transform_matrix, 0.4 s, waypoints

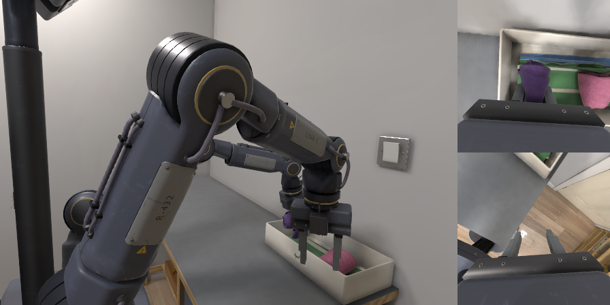R 482 -204 942, 8 0 -100, 64 -77 5, 52. L 720 117 854, 29 0 -96, 0 -100 0, 28. Base. Camera 79 -566 1231, 45 88 -14, 89 -45 4
right matrix: 0.768 0.635 0.083 0.482 0.638 -0.770 -0.002 -0.204 0.063 0.054 -0.997 0.942; gripper: 0.052
left matrix: 0.956 -0.004 0.294 0.720 -0.004 -1.000 -0.002 0.117 0.294 0.001 -0.956 0.854; gripper: 0.028
base: 0.000 0.000 0.000

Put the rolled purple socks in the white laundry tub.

left matrix: 0.961 -0.009 0.275 0.720 -0.008 -1.000 -0.006 0.085 0.275 0.003 -0.961 0.830; gripper: 0.027
